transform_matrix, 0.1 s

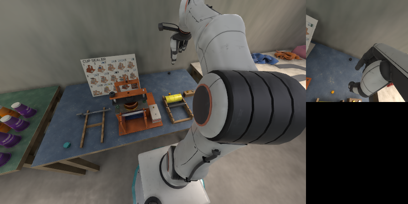R 602 -154 331, 3 -1 -100, 95 -30 3, 26, tips 21 33 177, 22 100 178, 9 61 105, -14 57 94, -31 55 85. Base. Head -15 50. Camera 15 136 658, 62 -17 -77, -26 -97 0
matrix: 0.304 0.952 0.028 0.602 0.953 -0.304 -0.006 -0.154 0.003 0.028 -1.000 0.331; gripper: 0.026; thumb: 0.021 0.033 0.177; index: 0.022 0.100 0.178; middle: 0.009 0.061 0.105; ring: -0.014 0.057 0.094; little: -0.031 0.055 0.085
base: 0.000 0.000 0.000
head: -0.261 0.874

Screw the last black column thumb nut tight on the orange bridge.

matrix: 0.374 0.927 0.030 0.645 0.927 -0.374 -0.010 -0.171 0.002 0.031 -1.000 0.300; thumb: 0.021 0.034 0.176; index: 0.021 0.099 0.178; middle: 0.009 0.062 0.105; little: -0.030 0.055 0.085
head: -0.259 0.873
